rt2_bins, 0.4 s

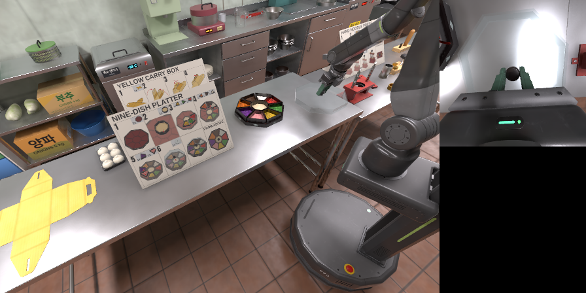R 407 -238 84, 27 -11 -96, -37 -93 0, 29. Base. Camera 208 771 670, 47 -50 -72, -78 -63 -7

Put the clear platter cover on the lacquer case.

0 174 172 158 128 128 128 255 128 128 128
